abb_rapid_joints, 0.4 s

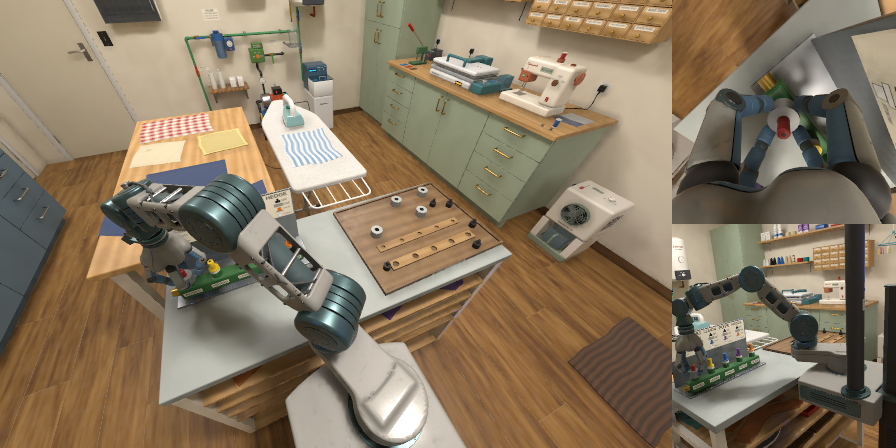R joints -20 -25 34 79 0 66 127, 538 378 95, 0 0 -100, 14 -99 0, 44, tips 0 -32 158, 31 0 157, 0 31 158, -31 0 158. Torso joints 591. Base. Head -23 46. Camera 15 132 704, 64 -27 -72, -39 -92 0
MoveAbsJ [-19.6,-25.4,34.5,79.1,0.0,66.3,127.1], vmax, fine, tool0;
g_MoveTo 43.6;
Set_thumb [0.0,-31.7,157.7];
Set_index [31.2,0.0,157.2];
Set_middle [0.0,31.0,157.7];
Set_ring [-31.3,0.0,157.5];
Set_torso [590.9];
Set_base [0.0,0.0,0.0];
Set_head [-22.9,45.8];

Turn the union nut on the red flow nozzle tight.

MoveAbsJ [-15.4,-31.0,35.9,76.6,-0.1,67.4,79.1], vmax, fine, tool0;
g_MoveTo 48.1;
Set_thumb [0.0,-33.8,157.8];
Set_index [33.3,0.0,157.3];
Set_middle [0.0,33.7,157.8];
Set_ring [-33.6,0.0,157.6];
Set_base [0.1,0.0,0.0];
